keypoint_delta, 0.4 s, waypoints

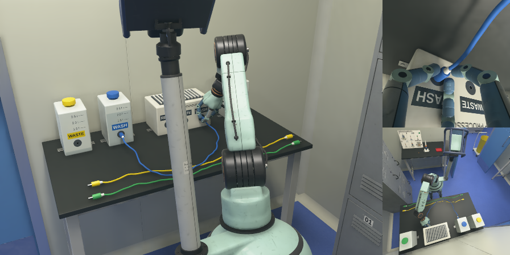R 51 670 1519, -37 89 27, -83 -19 -52, 18, tips 0 -19 146, 13 10 145, -10 11 145. Base. Camera 1521, 0 43 90, 100 1 0

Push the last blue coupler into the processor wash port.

R504493495516505508485498489t500496500i512503502m486501503 B500500500
